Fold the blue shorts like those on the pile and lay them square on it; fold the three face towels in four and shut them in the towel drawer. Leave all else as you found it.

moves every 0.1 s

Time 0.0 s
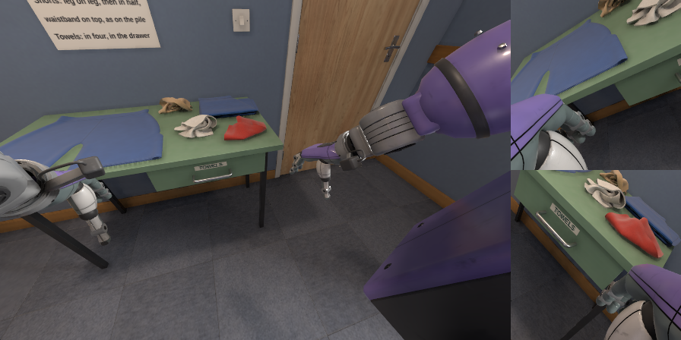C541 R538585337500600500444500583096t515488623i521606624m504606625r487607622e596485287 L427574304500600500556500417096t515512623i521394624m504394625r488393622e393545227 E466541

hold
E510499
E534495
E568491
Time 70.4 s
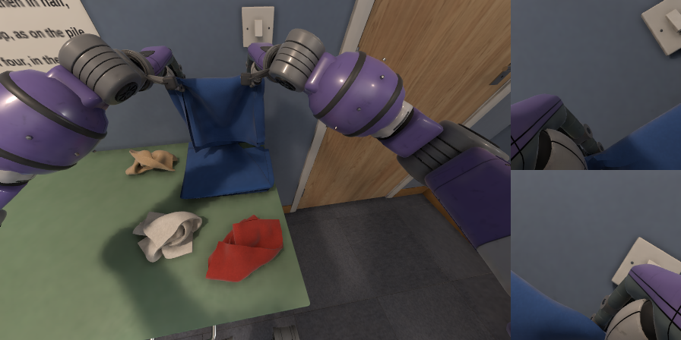C549 R499553381479581555480441578002t516539623i521556626m504555626r488548622e579554304 L451553374505581559503559419003t518461624i523442627m504444626r487449622e401555274 E491549

R498504517507500502500 L498504517508499501500
R499503512506500501500 L498504512506499500500
R499501506
hold
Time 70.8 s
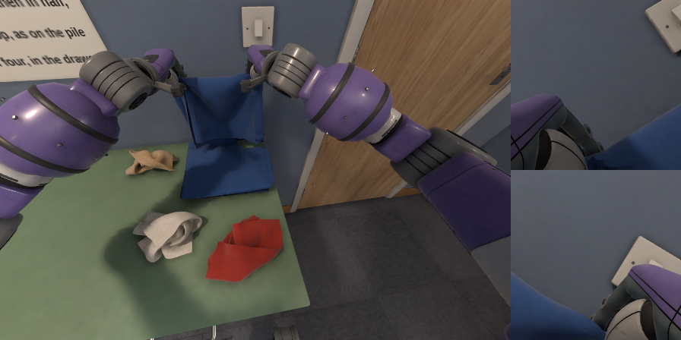C549 R499554385478577560481436574002t516539623i521556626m504555626r487548622e578556304 L450554378504577564503564423003t518461624i523442627m504444626r487449622e403559274 E491549

L500499500
hold
hold
hold
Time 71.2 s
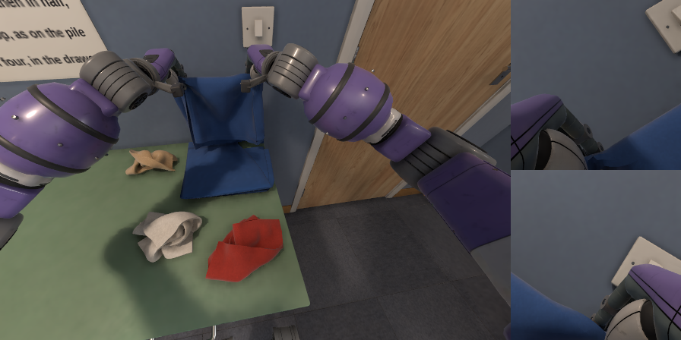C549 R499554385478577560481436574002t516539623i521556626m504555626r487548622e578556304 L450554379504577564503564423003t518461624i523442627m504444626r487449622e403559274 E491549

R500500501502500501500 L500500500502500500500
R500500502503500501500 L500500502504500500500
R500501504504500502500 L499501504505500500500
R499501505506500502500 L499501505506500500500
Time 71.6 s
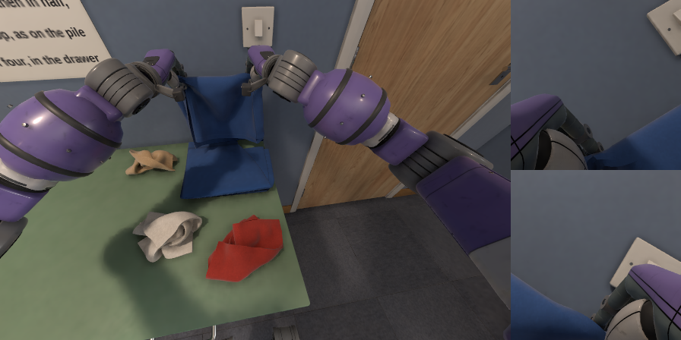C549 R499554387476573564482432571001t516539623i521556626m504555626r487548622e578558303 L450554380504573568503568427003t518461624i523442627m504444626r487449622e403560274 E491549

R499503505507500502500 L499502505507500500500
R499503505507500502500 L499503505507500501500
R500504506507500502500 L499505505507500500500
R499506506506501502500 L499506506507500500500
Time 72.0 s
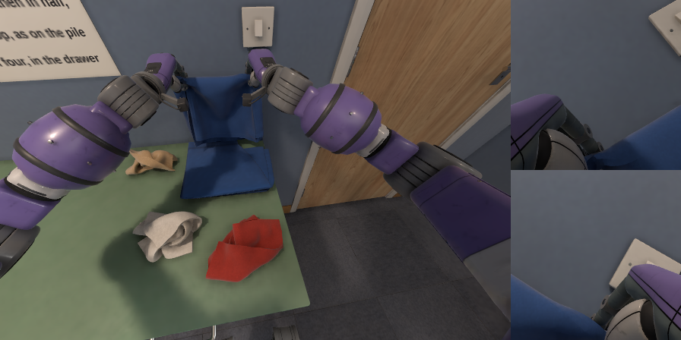C549 R498555390475566571484425564001t516539623i521556626m504555626r487548622e577563302 L450555383504566575503575434003t519461624i523442627m504443626r487449622e405565273 E491549

R499509505505501501500e498508497 L499508505505500500500
R499510504504500501500 L499510504504500500500
R500511503 L499511503
R500511501502500500500 L500511502502500501500
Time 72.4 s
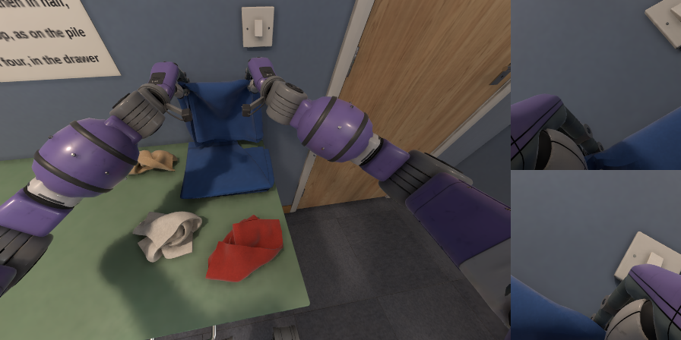C549 R498560392474562574485422561001t516539623i521557627m504555626r487548622e576566300 L449560385504562578503578438003t519461624i523442627m504443626r487449622e407569272 E491549

R500508501 L500508501
R500506501 L500506500e500501499
R500502500 L500503500
hold
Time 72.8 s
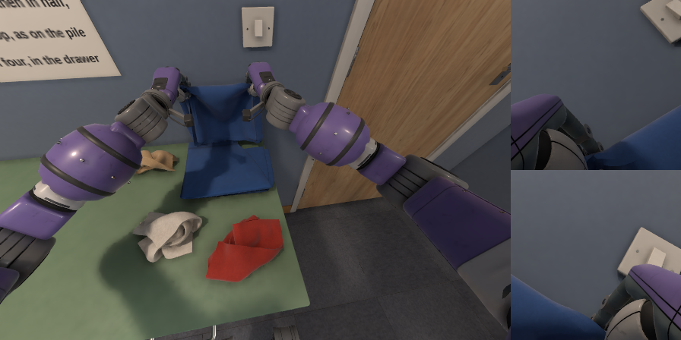C549 R498562392474561575485421560001t516539623i521557627m504555626r487548622e575568299 L449562385504561579502579439003t519461624i523442627m504443626r487449622e407571271 E491549

hold
R500500500
hold
hold
R501501496 L501500496
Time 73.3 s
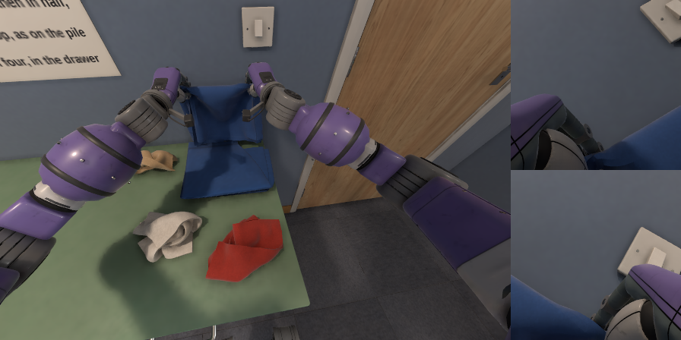C549 R498562392474561575485421560001t516539623i521557627m504555626r487548622e575568299 L449562385504561579502579439003t519461624i523442627m504443626r487449622e407571271 E491549

R501502492499500500500 L501502492499500499500
R502504488 L501504487
R502505485499500500500 L502505485499500500500
R503506484498500500500 L503507484498500500500
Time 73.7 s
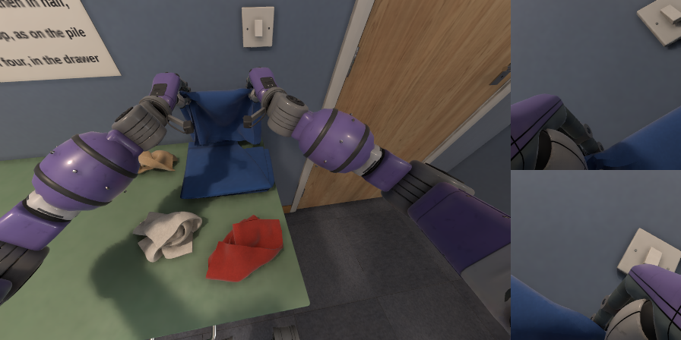C549 R499564386474563573485422561001t516539623i521557627m504555626r487548622e578570297 L450564379504563578502578437003t519461624i523442627m504443626r487449622e405572268 E491549

R503507484498500499500 L502507484498500500500
R503508484498500499500 L502508484498500500500
R502508484498500499500 L502508485497500500500
R502509485497500499500e508501496 L503509485497500500500
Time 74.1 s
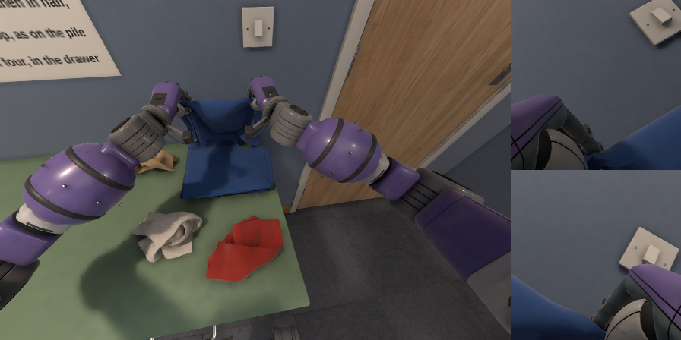C549 R500568379475566571484425564001t516539623i521556627m504555626r487548622e581572295 L451568372505566575503575434003t519461624i523442627m504443626r487449622e403574264 E491549

R502509486497500499500e508500496 L503509485497500500500e494500492
R502510486497500500500e507502495 L502510485497500500500e494500492
R502510486497500500500 L502510486497500500500e495501492
R502511486497500499500 L502511487497500500500
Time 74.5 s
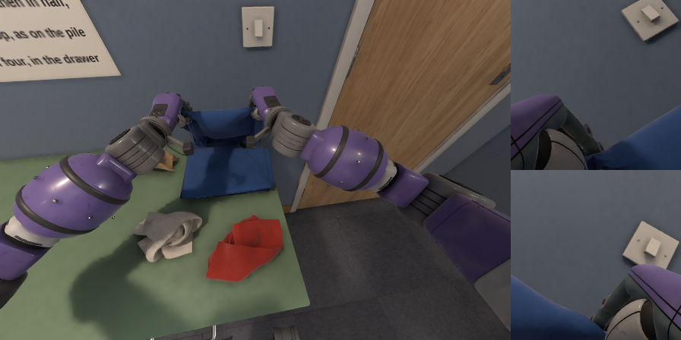C549 R501572373475569568483428567001t516539623i521556626m504555626r487548622e584573292 L452572366505569572503572431003t519461624i523442627m504444626r487449622e400574260 E491549

R502510486497500499500 L502510487497500500500
R502511486497500499500 L502511486497500500500
R503511486497500499500 L502510486498500500500
R502511487498500499500 L502510487498500500500
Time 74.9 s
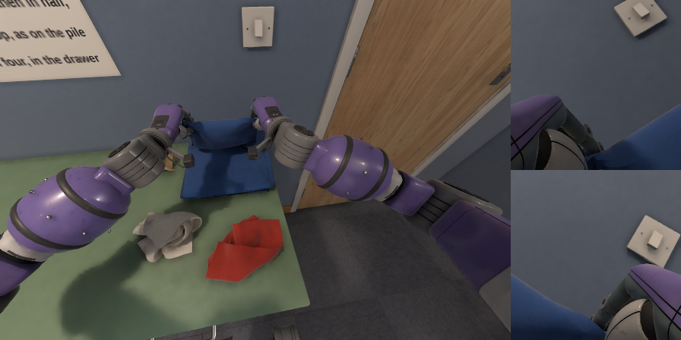C549 R502577366476572565482431570001t516539623i521556626m504555626r487548622e586574290 L453577360505572570502570428003t519461624i523442627m504444626r487449622e399576256 E491549

R502511486498500499500 L502511487497500500500
R502511487497500499500 L502512486497500500500
R502511487 L502511487497500500500
R502511487498500500500 L502511487497500500500
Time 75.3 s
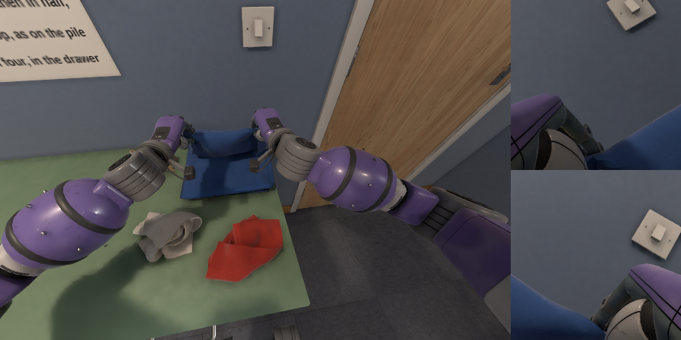C549 R502582361477574563482433572001t516539623i521556626m504555626r487548622e588576287 L454582354505575566502566425003t519461624i523442627m504444626r487449622e398578253 E491549

R502512487497500499500 L502512487497500500500
R502512487497500499500e505501495 L502512486e497501492
R502512487498500499500e505502495 L502512487498499500500
R502512487498500500500e504503494 L502512487497500500500
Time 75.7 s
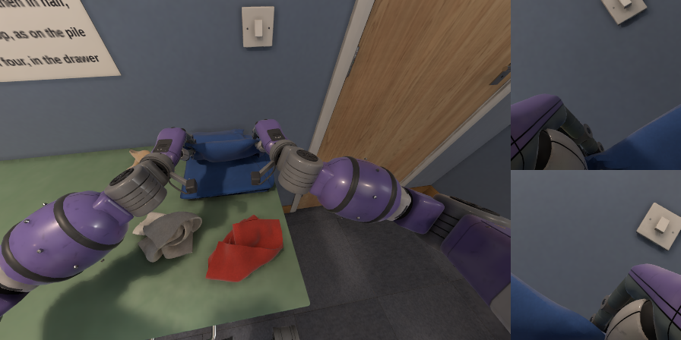C549 R503588355478577560481436575001t516539623i521556626m504555626r487548622e590578284 L455588348504577564503564423003t519461624i523442627m504444626r487449622e397578249 E491549

R502512488497500500500 L502512488497500500500
R502510490 L502509490
R501507493499500499500 L501507493499500500500
R500503496 L500504497
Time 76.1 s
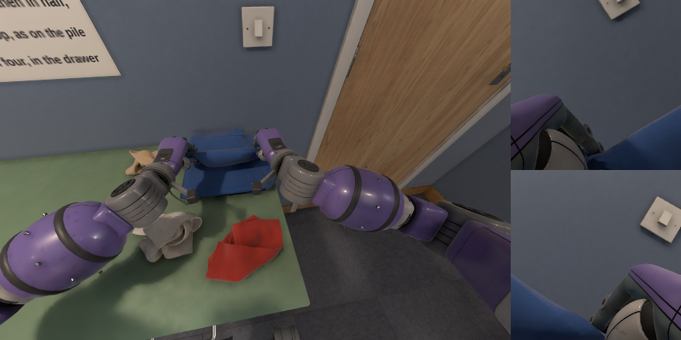C549 R504591351478578558480438576001t516539623i521556626m504555626r487548622e591579282 L455591344504578562503562422003t519461624i523442627m504444626r487449622e396580246 E491549

hold
hold
hold
R500502499499500500500 L500501498499500499500
R500504497 L500503496
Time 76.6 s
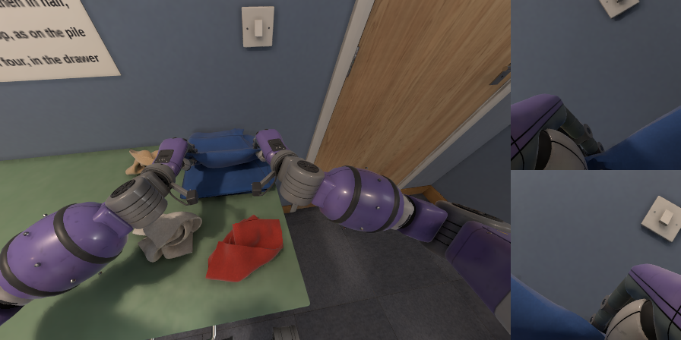C549 R504592350478579557480439577001t516539623i521556626m504555626r487548622e591579282 L455592343505579561503561421003t518461624i523442627m504444626r487449622e396580246 E491549

R501507494499500500500 L500506494499500500500
R501508492498500500500 L501508492498500500500
R501508492 L501509491498500500500
R500509492498500499500 L501509492498500500500
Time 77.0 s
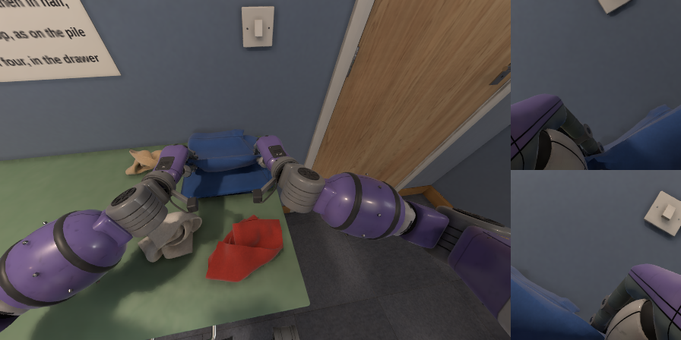C549 R504596347478580556480441578001t516539623i521556626m504555626r487548622e592580280 L456596340505580559503559420003t518461624i523442627m504444626r487449622e396580243 E491549

R500510491498500499500 L500509492498500500500
R500509491498500500500 L500509492
R501509492 L501509492498500500500
R501509492498500499500 L501509492
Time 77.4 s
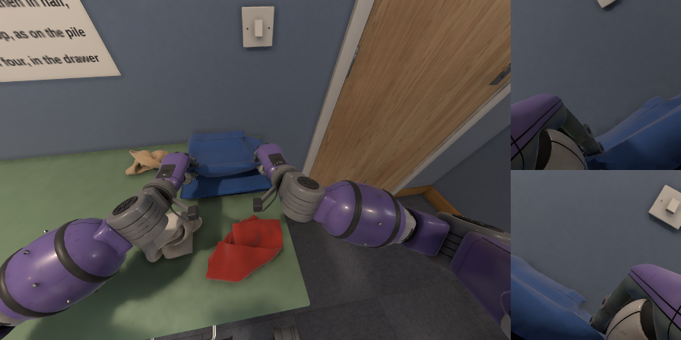C549 R504600343479582554480443579001t516539623i521556626m504555626r487548622e592582277 L456600337505582557503557418003t518461624i523442627m504444626r487449622e395581241 E491549

R501509492 L501509492498500500500
R501509492 L501509492
R501509492498500500500e502501497 L501509492498500500500e499499496
R501509493e501500498 L501509492e498499496
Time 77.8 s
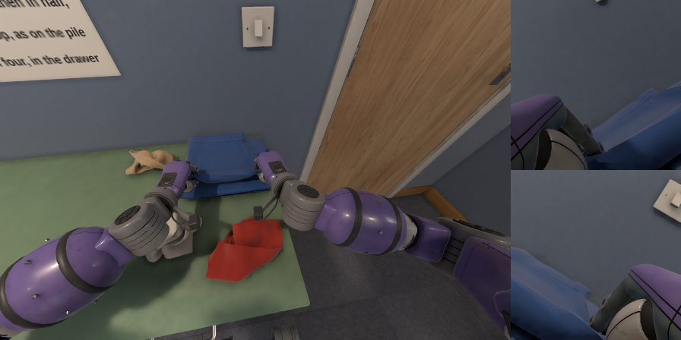C549 R505604340479583552479445581002t516539623i521556626m504555626r487548622e593583276 L456604333505583555503555417003t518461624i523442627m504444626r487449622e395582239 E491549

R501507494 L500507494e499500496
R501506496499501499500 L500506495499500500500
R500503498
R500501499
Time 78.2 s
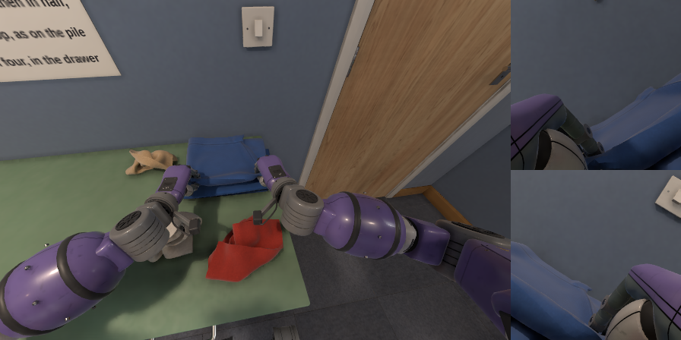C549 R505606338480584551480446581002t516539624i521556626m504555626r487548622e593584275 L456606331505584555503555416003t518461624i523442627m504444626r487449622e395582237 E491549

hold
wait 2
R500500498 L500501498
R500501496 L501501496
R500501495 L501501495
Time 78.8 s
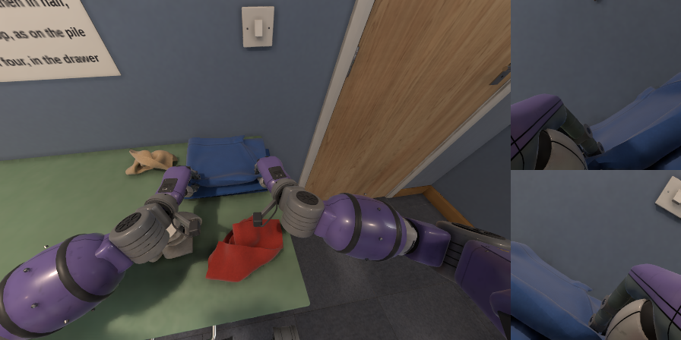C549 R505606337480584551480446581002t516539624i521556626m504555626r487548622e593584274 L456606330505584555503555416003t518461624i523442627m504444626r487449622e395582237 E491549

R501501496 L500501495
R501501496 L500501495
R500501496 L500501496
R500501497
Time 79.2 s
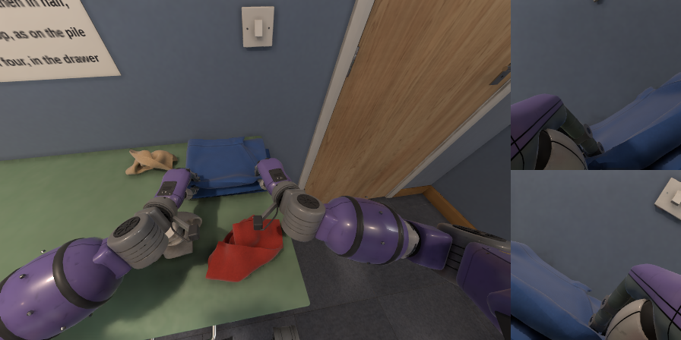C549 R505606336480584551480445581002t516539624i521556626m504555626r487548622e593584273 L456606329505583555503555416003t518461624i523442627m504444626r487449623e394582235 E491549

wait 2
Rt503531485m501488494 L500500499
R500500499t502519492i499488495m501497497r499507501 Lt499480491i498514494m500503497r500495500
R500499499t500494500i500508499m500511499r499521502 L500500499t497505500i498494499m500488500r500486500
Rt499476501i500520499m500521500r499528500 L500499499t497523501i498483499m500483500r501477500
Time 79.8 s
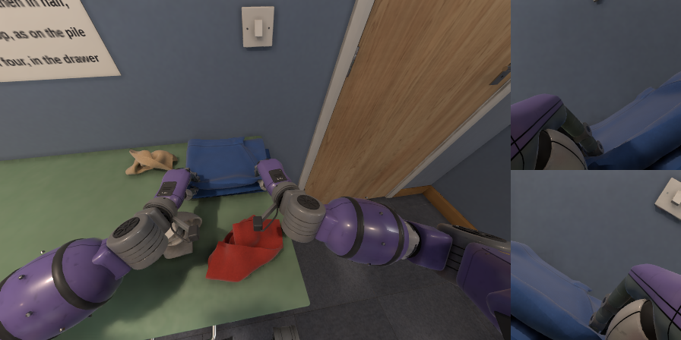C549 R505606335480584551480446581008t516537623i520560626m504561625r486561624e593585273 L456606328505584555503554416010t517463624i522439626m504438625r487440623e394582235 E491549

R500498500t499473501m500518499r500521500 Lt497526501i498478499m500484500r501480499
Rt499477500i500519499m500517499r502509498 L500498500t498525500i499480499m500485500r501489499
Rt500491500i500508500m500507500r501506498 Lt499512499i500491499m500492500r500492499
R500499500t500499500 L500499500t500504500i501499500
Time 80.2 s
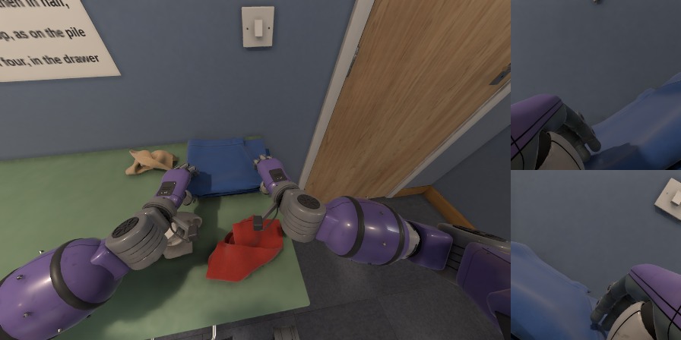C549 R505606335480584551480446582053t515512624i521580625m504580625r487577622e593584273 L456606328505584554503554416054t515489624i520419625m504421625r488423622e394582235 E491549

R500498499 L500498500t500498500
Rr500502500 Lt500497500i500502500
R500499500 L500498500
R500499500
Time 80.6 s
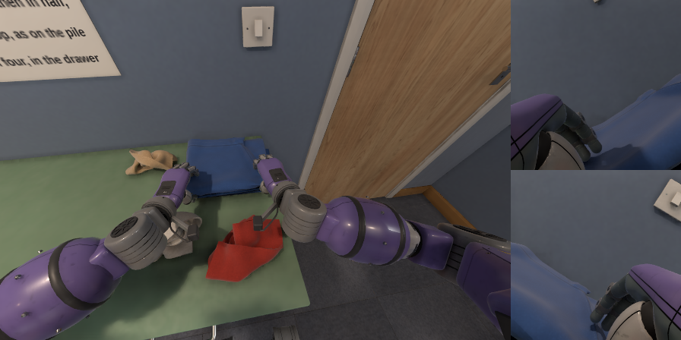C549 R505605335480584551480446581051t515514624i521580626m504580626r487580621e594584273 L456605328505584554503554416051t515486624i521421625m504421625r487420622e394581235 E491549

R500498500 L500499500
L500499500
R500499500 L500498500
hold
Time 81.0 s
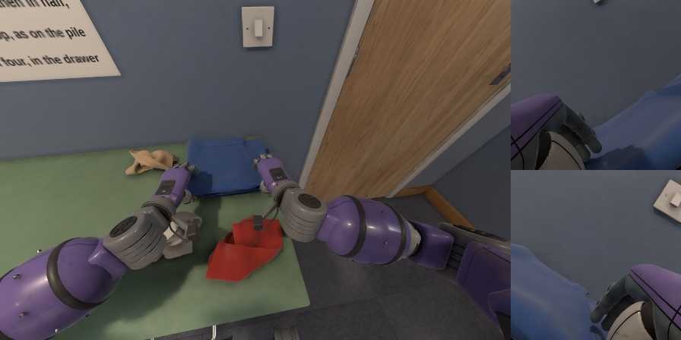C549 R505604335480584551480446581051t515514624i521580626m504580626r487580621e594584274 L456604328505584555503554416050t515486624i521421625m504421625r487420622e394581235 E491549

R500499500
hold
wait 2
R502496496497500500500 L500496496497499500500
R503491492493500499500 L500490492493499499500
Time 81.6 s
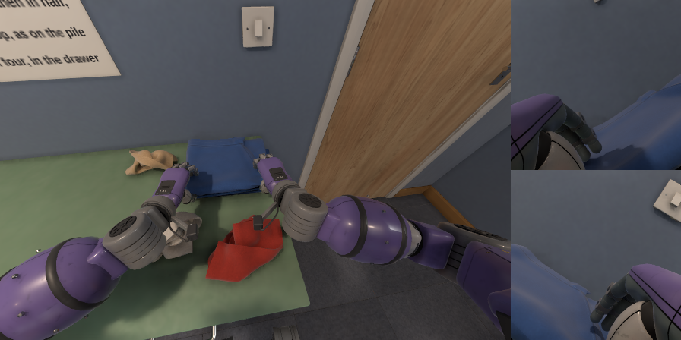C549 R505604334480585550480447582051t515514624i521580626m504580626r487580621e594584274 L456604328505585553503553415050t515486624i521421625m504421625r487420622e394581236 E491549

R506484491489500497500 L498483489489500499500
R508479491487500496500e503481517 L494479489486501500500
R511475494486499496500 L489476490485501500500
R514473497485499496500 L484474492485500499500
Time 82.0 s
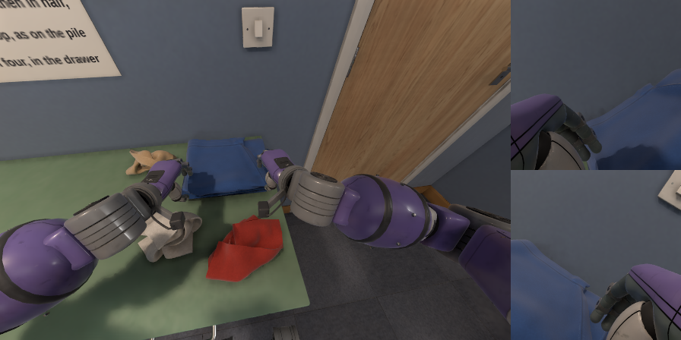C549 R509596330484593533477464590051t515514624i521580626m504580626r487580621e596577280 L454596323506593536503536407050t515486624i521421625m504420625r487420622e389573240 E491549

R516474498486500496500 L481475492486500499500
R517476499488500497500 L478476493488500500500
R519480499491500497500 L476479493490500500500
R521483499492500498500 L473483493492500499500
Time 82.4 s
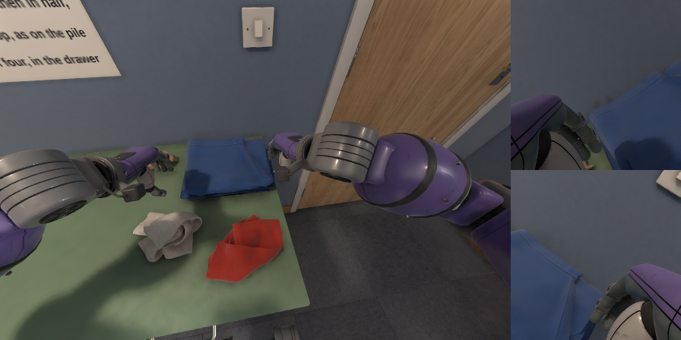C549 R517585329489598516476481595051t515514624i521580626m504580626r487580621e599567284 L444586319506598519504519402050t515486624i521421625m504420625r487420622e383561240 E491549

R521486498493500498500 L471486493493500499500
R522487498494500498500 L470487492494500500500
R521489498495500499500 L470489492494500500500
R522489498495500499500 L469490493495500500500
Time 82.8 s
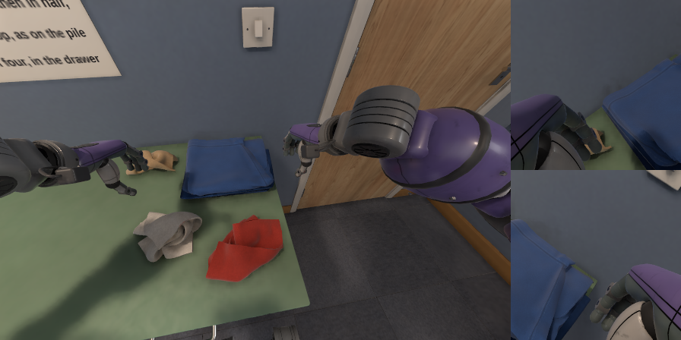C549 R526580328491599507475491596051t515514624i521580626m504580626r487580621e606560282 L431580315507599509504509401050t515486624i521421625m504420625r487420622e378549232 E491549

R522490498496500499500 L469490493496500500500
R521492498497500499500 L469492493496500500500
R521493498497500499500 L469493493497500500500
R521494499497500499500 L468493494497500500500
